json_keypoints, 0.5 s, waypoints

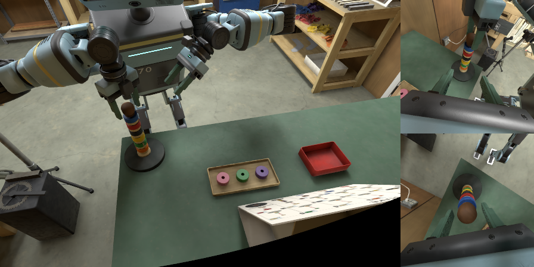R 421 -135 250, 0 0 -100, -53 85 0, 64. L 392 25 271, 13 -78 -61, -99 -17 0, 62. Camera 992 -92 709, -63 21 -75, 36 93 -3
{"right": {"points": [420.3, -135.3, 370.0, 442.9, -171.2, 250.1, 398.3, -99.8, 249.9]}, "left": {"points": [375.7, 118.8, 344.2, 350.9, 18.0, 271.3, 432.3, 31.8, 271.2]}}

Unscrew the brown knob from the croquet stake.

{"right": {"points": [421.4, -135.6, 369.3, 391.5, -180.3, 249.3, 451.3, -90.5, 249.4]}, "left": {"points": [375.9, 118.9, 344.2, 351.1, 18.1, 271.2, 432.5, 31.9, 271.2]}}
